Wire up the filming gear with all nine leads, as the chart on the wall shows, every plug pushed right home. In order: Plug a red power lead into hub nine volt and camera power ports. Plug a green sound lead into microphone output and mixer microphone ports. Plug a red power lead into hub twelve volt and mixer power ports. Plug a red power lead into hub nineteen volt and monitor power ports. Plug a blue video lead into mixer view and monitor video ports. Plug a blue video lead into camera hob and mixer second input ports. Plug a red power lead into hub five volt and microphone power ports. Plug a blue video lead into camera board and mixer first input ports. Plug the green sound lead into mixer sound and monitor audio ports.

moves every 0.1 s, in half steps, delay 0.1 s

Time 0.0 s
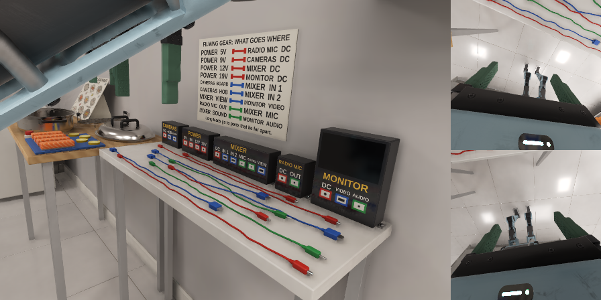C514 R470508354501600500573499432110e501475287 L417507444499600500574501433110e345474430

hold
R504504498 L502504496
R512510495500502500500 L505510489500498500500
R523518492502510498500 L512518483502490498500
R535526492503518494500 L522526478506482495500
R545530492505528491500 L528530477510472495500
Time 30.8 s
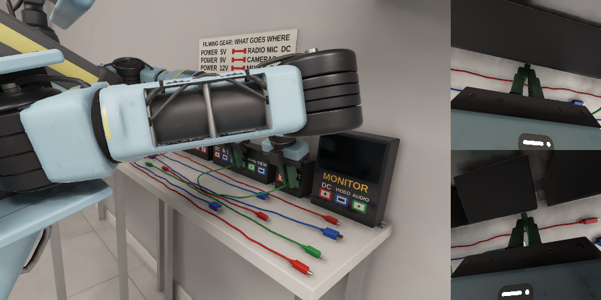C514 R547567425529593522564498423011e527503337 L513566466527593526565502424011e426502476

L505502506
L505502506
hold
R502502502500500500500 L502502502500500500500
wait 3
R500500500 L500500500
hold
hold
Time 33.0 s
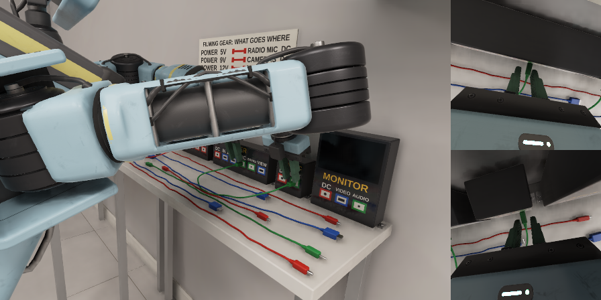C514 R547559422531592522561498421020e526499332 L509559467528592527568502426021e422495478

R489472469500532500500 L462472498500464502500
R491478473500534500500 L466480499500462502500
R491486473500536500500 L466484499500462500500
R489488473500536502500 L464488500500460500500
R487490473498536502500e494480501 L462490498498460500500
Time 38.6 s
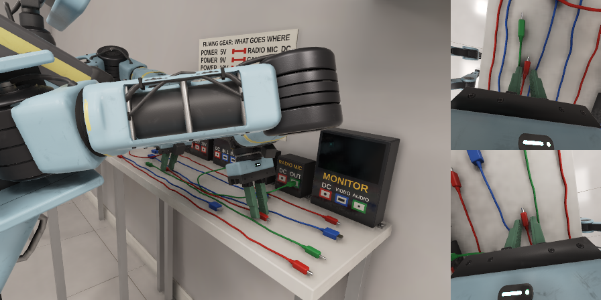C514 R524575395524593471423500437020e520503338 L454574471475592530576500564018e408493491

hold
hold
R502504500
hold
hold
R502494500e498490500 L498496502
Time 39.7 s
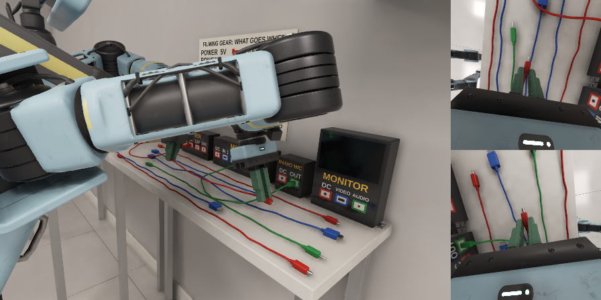C514 R526563400526593473429500430011e519497339 L458562476479592532582500557011e405488491

R508456560504462500500 L532458541500538498500
R500466560504462500500 L528468537502538496500
R492474565504460498500 L521474534500538496500
R485478570504460498500 L519478534500538496500
R473484575504460500500e489488547 L516484537500538496500
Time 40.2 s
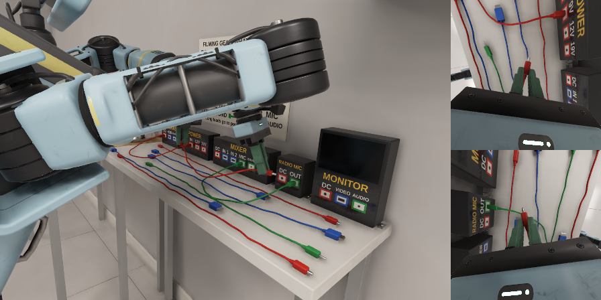C514 R526554417534593487458503409011e517494348 L465554486493593536597498525011e400485494

R466488580502462500500e485486552 L511488535502538496500
R458490585504462500500 L507490533502538496500
R454494585504462500500 L503494534500540496500
R448498585504460500500 L501496532500538496500
R444502588504460500500 L499500530500538496500
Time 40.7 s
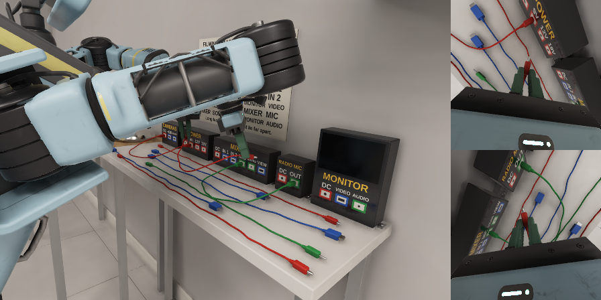C514 R515552440536593502493505400011e513492364 L467552495509593536599495489011e391486500

R440502586504460500500 L497502526500538496500
R438504584504462500500e472502559 L494504525500538498500e460506520
R440508580504462500500e469502557 L492506525500538498500
R441510576504462500500 L492508523500538496500
R445514572504460500500 L492512521500538496500
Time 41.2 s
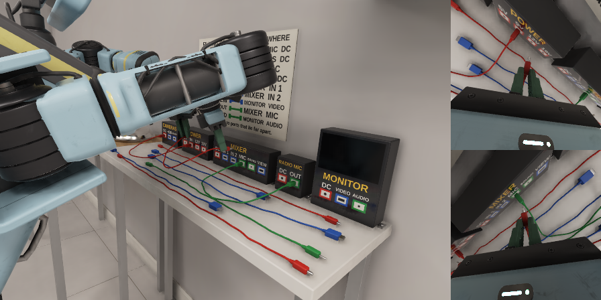C514 R499553462533593517529508405011e505494380 L466553501523593529589492454011e380489506

R448516567504460500500 L494516519502538496500
R452520561504462500500 L494520519502538496500
R455526557504464500500 L496524517500538498500
R465540552504470502500 L498538518500530498500
R478550542502478502500 L504548518500520498500
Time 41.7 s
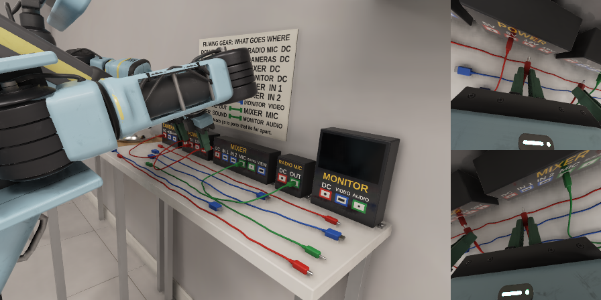C514 R486560479525592530559510420011e499501390 L464559506534592520568490428011e372496510

R491546527 L505546514
R499532512 L505532508500504500500
R502514502502500500500 L502514502
hold
hold
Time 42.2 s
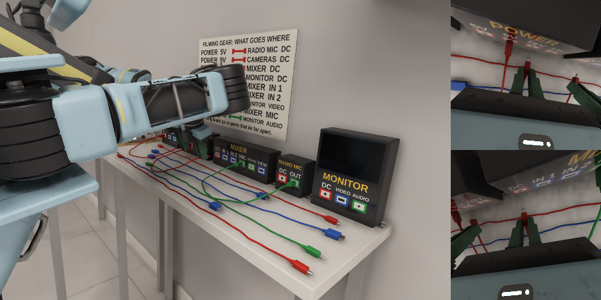C514 R486567482523592532563511423011e498505393 L465567508535592518564490424011e372501511

R500500500
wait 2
R502500502 L502500502e502492498
R508500503 L506498503
R515498509 L511498505498498500500
R519498512502500498500 L511500507
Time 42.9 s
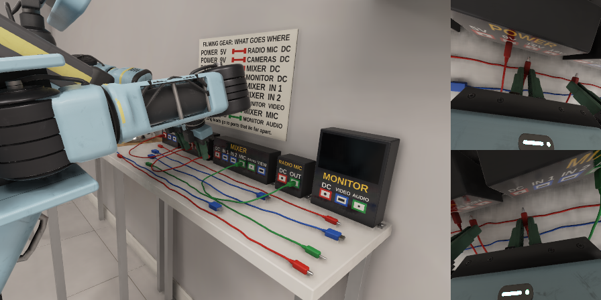C514 R487567483523592532563511423011e498506393 L466566509535592518565490425011e373500511

R517500514 L513500509
R518500516 L513500511
R518500516 L513500513
R516500515 L513500513500500498500
R513500513 L513498511
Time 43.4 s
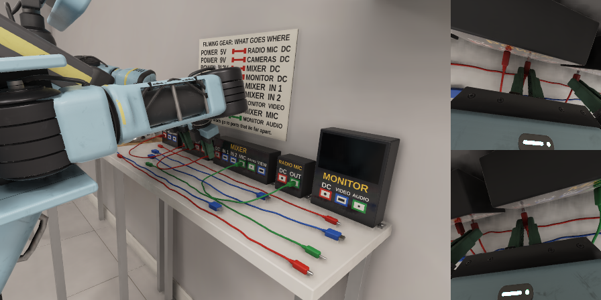C514 R492567487524592532563510423011e497507395 L469566511535592517565489425011e376500510

R516502515 L517502514
R518502518 L522500518
R522502520 L524502520
R522502520 L522502518
R516502517 L520502516
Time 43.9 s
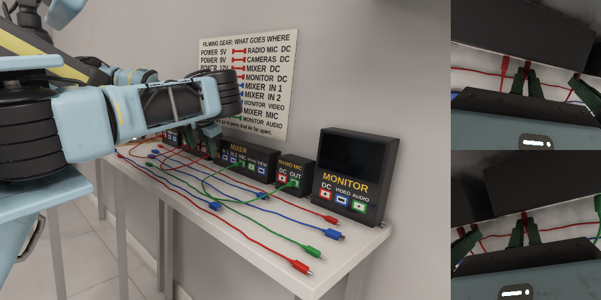C514 R494567488523592531563510423011e495508397 L471566513533593516565490425011e378501510

hold
hold
R509502511 L513502511
R505502506 L509502505
R502502504 L507502505
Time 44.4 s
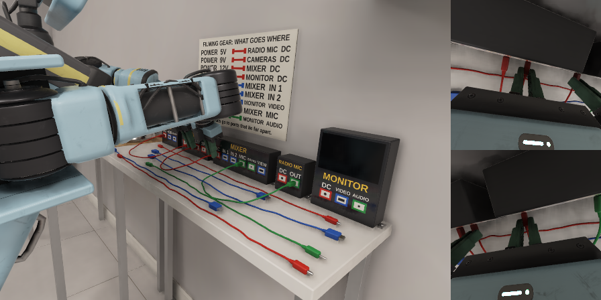C514 R494567488524592531563510423011e496508396 L471566513534593517565490425011e378501510

hold
hold
R502502502500500500500 L502502502500500500500
hold
hold
hold
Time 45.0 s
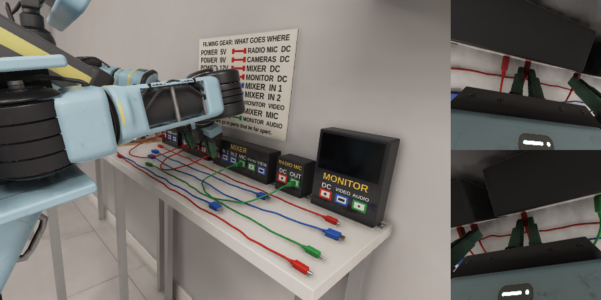C514 R494567488524592531563510423011e496508396 L471566513534592517565489425011e377501510

R500500500 L500500500
hold
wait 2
R500500500500500500510 L500500500500500500510
R500500500500500500509 L500500500500500500509
hold
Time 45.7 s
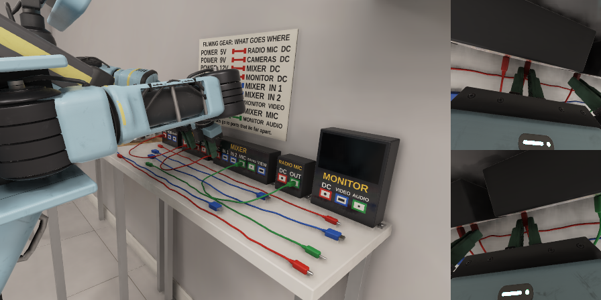C514 R494567488524592532563510423019e496508396 L471566513534592517565489425018e377501510

hold
hold
R502494500 L500492502
R504482498502500500500 L502482504502500498500
R512464483502502500500 L494464505502496498500
R522448458500506500500 L482448506500492500500
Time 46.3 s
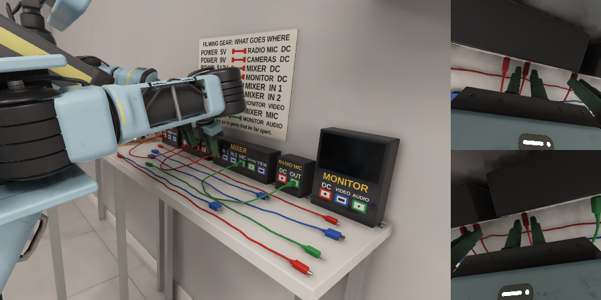C514 R495563487524592532563511423020e497506394 L471562513535592518566489425020e376500510

R536446436500516500500 L473442511500484500500
R545456425500528500500 L465452515500472500500
R553468422498536500500 L466466519500464500500
R553476424498538502500 L468474519500462500500
R555484422498540502500 L468480521500460502500e487478495
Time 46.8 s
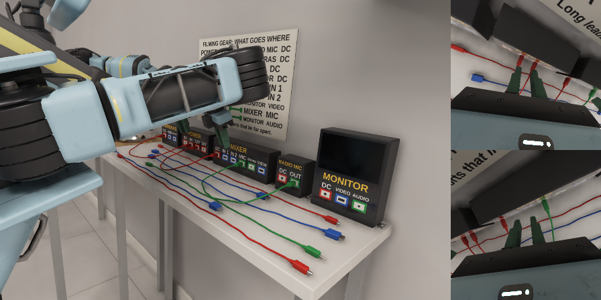C514 R506552468531592525542511410020e507497379 L462551517530592526583489445020e370494510

R558486418498540500503 L466482521500460502503e489480495
R562490414498538500500 L464486522500462500500e488486497
R564494411500538500500 L462490524498462500500e486492499
R566496411500540500500 L464492526498460500500e490492499
R566498411498538502500 L464496526500460502500e492494499
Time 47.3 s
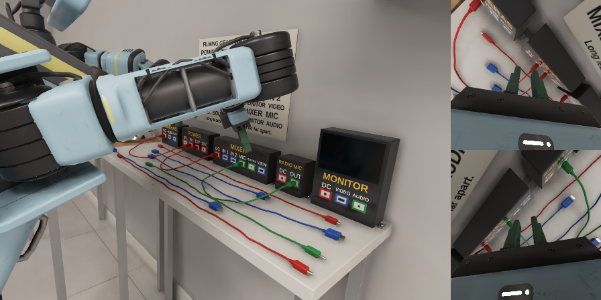C514 R523550445538592513506511401023e514494361 L453547523518592534597489478023e366490509

R568502411498538502500 L462500526500462502500e492494499
R566506411498538500500 L464502526500462500500
R564508415500538500500 L464504526500460500500
R564512417498538500500e509504445 L466508525500460502500
R562516419498540500500 L468512525500462502500
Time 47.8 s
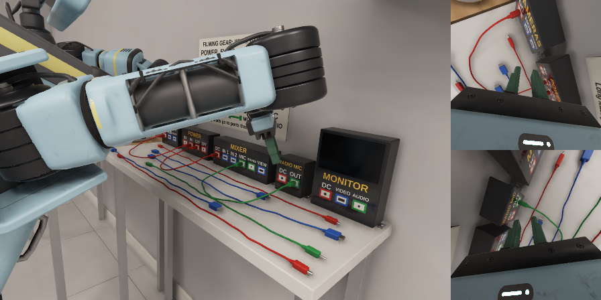C514 R540551421539592499471511405023e518496345 L443548530504592539598489515023e365490509

R559516424500540500500 L470516523500462500500
R557522426500538500500 L470520523500460500500
R559528428500538502500 L472526523500462502500
R558536432498532502500 L476536522500468500500
R552548441498520500500 L478546522500478500500
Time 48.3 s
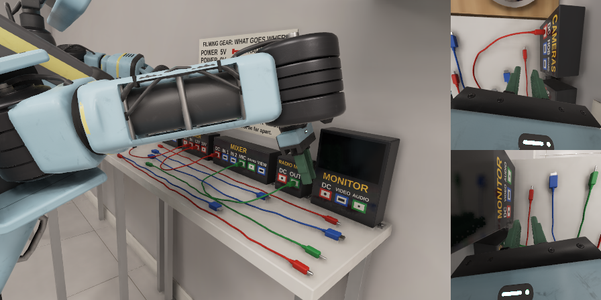C514 R556558401535593485440510420023e520501334 L436554536491592538588489547023e365493510

R538548458500510498500 L484546518500488500500e500512504
R520538480 L493536511e502506502
R508522495500502500500 L500522504500500500500e502508502
hold
hold
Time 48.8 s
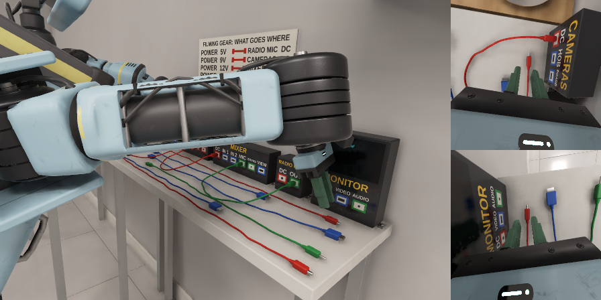C514 R561567395535592483436510424023e520505331 L433562539489592537585490552023e365496511

hold
hold
R500500500
L500500500
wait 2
R500502500500502500500 L500506504
R500506498498506502500 L501516510
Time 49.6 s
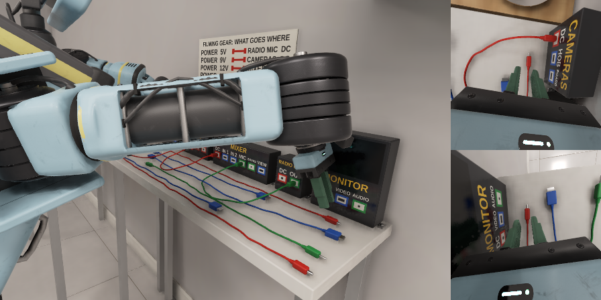C514 R561567395535592483436510424023e520505331 L433562539489592537585489552023e365496511

R502520498494510505500e502502522 L503530514
R506536495493514507500e503508530 L504544518498500500500
R510542495492512505500e502512524 L504548518
R509536493 L500544516
R508518495500500500500 L499524512
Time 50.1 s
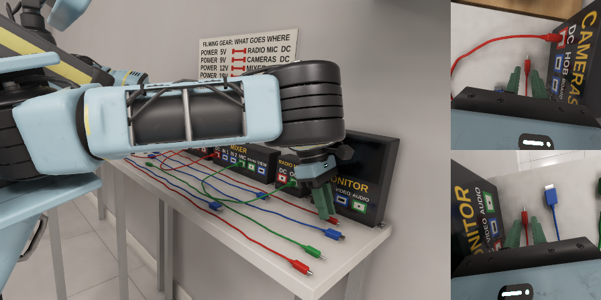C514 R563574394529592476429504429023e521507336 L434572544489592536585490552023e368500512

R504512496 L497516506
R502506498
hold
R502506498500500500477 L500502500500500500477
hold
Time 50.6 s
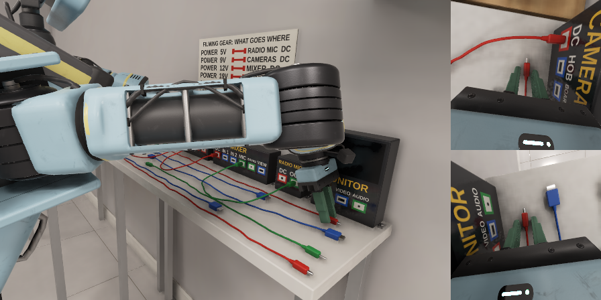C514 R563575393529593476429504429018e521508336 L434574545489592536585490552022e368502512

hold
hold
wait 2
R502492500 L500490500
R502476498 L500474498500502500500
R498446496500492500500 L499446492500508500500
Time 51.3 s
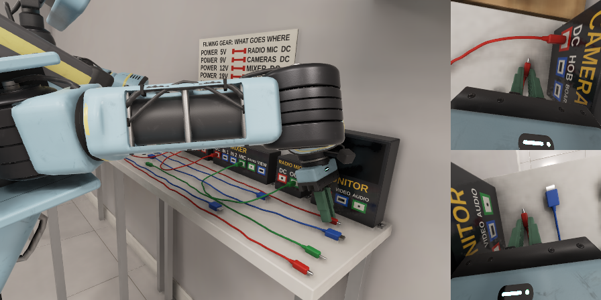C514 R563574393529593476430504429011e521507335 L434573544489592536585490552011e367501512

R494424497500484500500 L497428486500516502500
R492426497498474500500 L500430482502526502500
R492444499498466500500 L508448477502532504500
R492460501498460498500 L514464475500536504500
R494470503498460498500 L519470470500536504500
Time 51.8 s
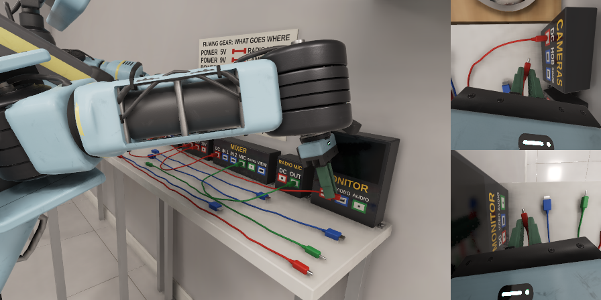C514 R561558393534592482447503415011e519501328 L434558540495592539594491532011e362494511

R492476505498462500500 L525476465500536504500e499482494
R490480505498462500500e494490478 L530480461500538504500e507480493
R491486507500460500500e493490475 L536486454500538502500
R491490509500460500500 L537490450500536502500
R491492509498462500500 L541494448500536502500
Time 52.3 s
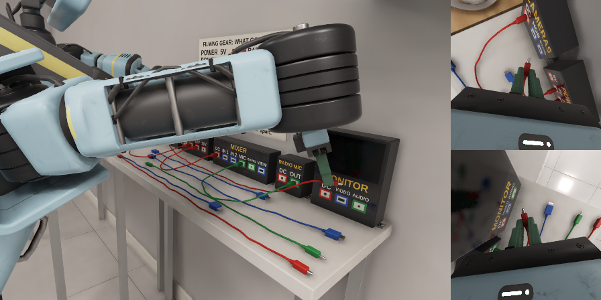C514 R559552394538592495481502402011e518499322 L442552529506592539600494498011e364491510

R491496509498462498500 L545496447500536502500
R491500511500462500500 L547502445500538504500
R491504511500462500500 L549504443500538504500
R491508511498460500500 L549506445500538502500e535496492
R491510511498460498500 L547508447500536502500e535494490
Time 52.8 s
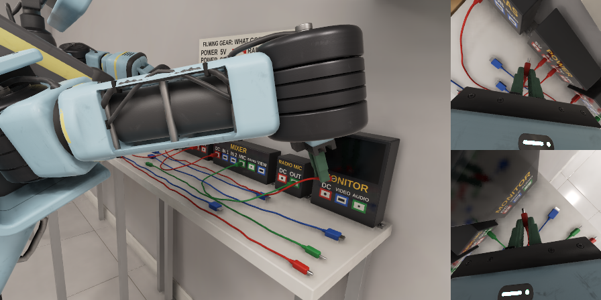C514 R557552397538592507517501401011e518501317 L454552515516592536593498464011e372490508

R493512513500462498500 L545512449500536502500
R495518511500462500500 L542516454500538502500
R495520511500462500500 L538516460500538502500
R495524511498462500500 L537522464500536502500
R501540512498468500500 L537538472500530502500
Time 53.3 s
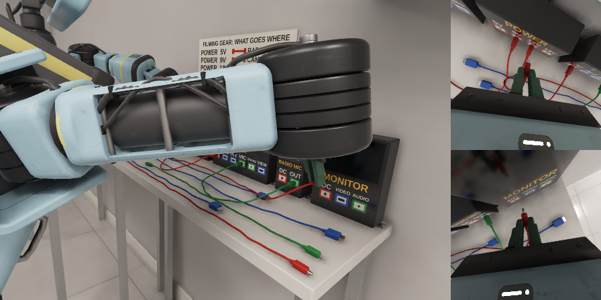C514 R555557400534592519551499414011e517504314 L466556502525592529575500434011e380492507

R505554514500476500500 L534552479500522502500
R507550511500486500500e505514510 L525548489500512500500
R507534507e503504510 L512534501
R503516506 L502516504
L498508500500500500500
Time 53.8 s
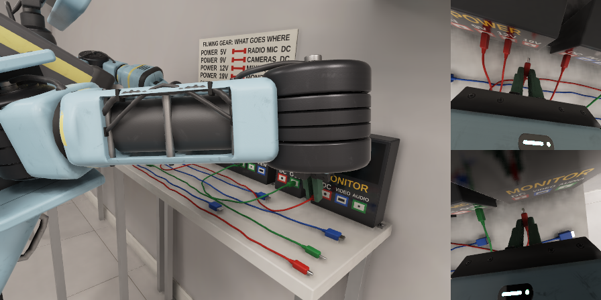C514 R556568402530592523564499423011e518507316 L472567499528593526566501425011e386497506

hold
hold
L500500500
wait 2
R502498500 L502498502
R504498502 L505498506
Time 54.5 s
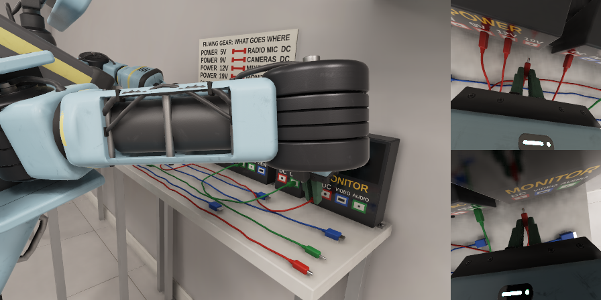C514 R556568403530592523564499423011e518507316 L472567499528592526566501424011e386497506

R507496505 L509498509
R509496507498500500500 L511498513502500502500
R513498509 L516498515
R513500511 L517500514
R513500513 L517500514
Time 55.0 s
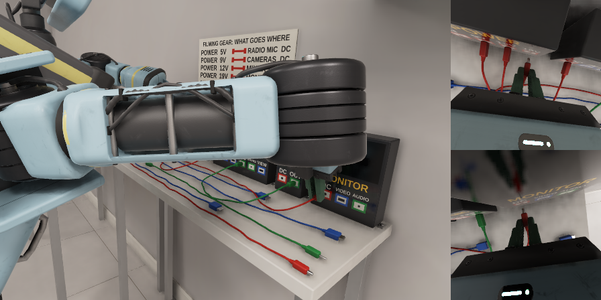C514 R559567405530593523564498423011e519507319 L476566503527592527566502424011e388498506

R513500513 L515500513
R513500511 L513500513e510498495
R516498515 L517498512
R518500516502500498500 L520498516
R520500518 L522500516
